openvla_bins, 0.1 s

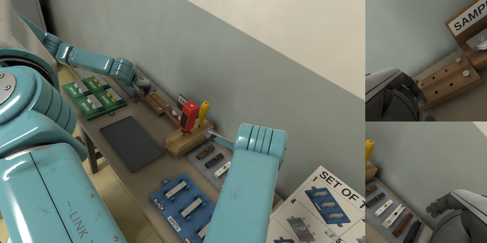R 150 124 542, -17 69 71, 73 -39 56, 96, tips 15 -12 123, 21 106 124, 4 106 125. L -181 -97 981, -18 69 71, -49 56 -67, 12, tips 17 -27 106, 18 -66 108, 6 -43 74. Base. Camera 706, 17 -69 -71

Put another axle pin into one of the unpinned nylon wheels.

128 128 128 128 128 128 255 128 128 128 128 128 128 128 128 128 146 134 127 128 125 123 33 128 128 128 128 128 128 128 128 128 128 128 128
